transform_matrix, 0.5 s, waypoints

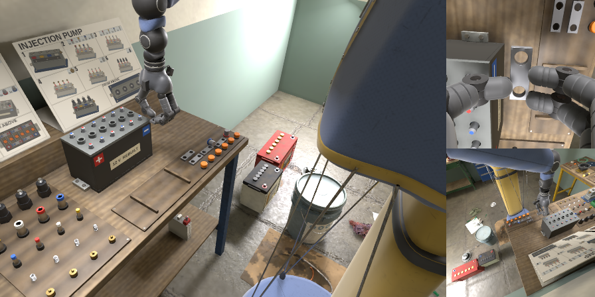R 679 -17 1004, 1 0 -100, -99 13 -1, 14, tips 0 -20 159, 15 17 160, -15 17 160. Base. Camera 167 704 1565, 28 -74 -61, -91 -41 9
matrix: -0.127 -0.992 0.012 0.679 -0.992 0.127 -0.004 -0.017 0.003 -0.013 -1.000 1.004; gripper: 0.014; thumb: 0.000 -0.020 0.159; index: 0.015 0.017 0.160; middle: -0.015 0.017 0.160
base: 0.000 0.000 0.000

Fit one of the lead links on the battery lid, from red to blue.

matrix: -0.127 -0.991 0.029 0.745 -0.992 0.127 -0.007 0.100 0.003 -0.030 -1.000 1.018; gripper: 0.000; thumb: 0.000 -0.015 0.156; index: 0.015 0.013 0.159; middle: -0.015 0.013 0.159
